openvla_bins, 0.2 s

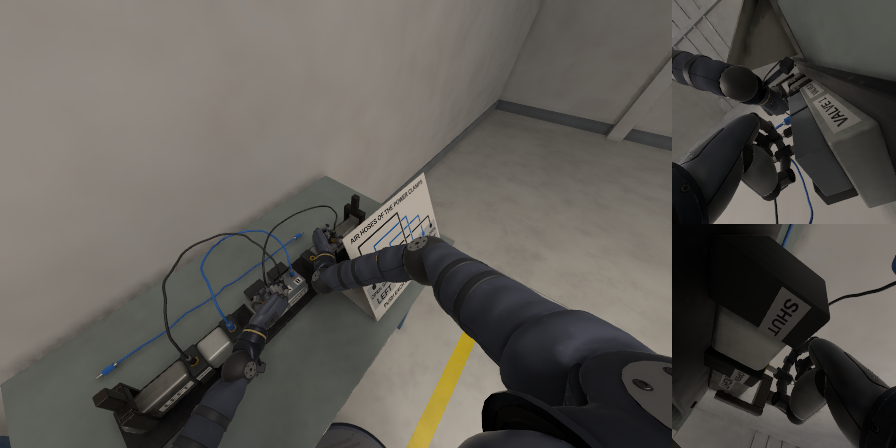R 0 23 856, 59 -50 63, -80 -46 39, 2, tips 20 34 106, 21 58 107, 7 45 63, -10 43 56, -22 41 51. L -196 174 707, -42 -59 69, -90 36 -24, 2, tips 18 -34 106, 19 -57 108, 7 -45 63, -11 -43 56, -22 -41 51. Base. Camera 745, 0 -70 -71

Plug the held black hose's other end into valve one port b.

128 131 131 128 128 128 0 128 128 128 128 128 128 128 128 128 128 128 128 128 128 128 128 131 131 128 128 128 1 128 128 128 128 128 128 128 128 128 128 128 128 128 128 128 128 128 128
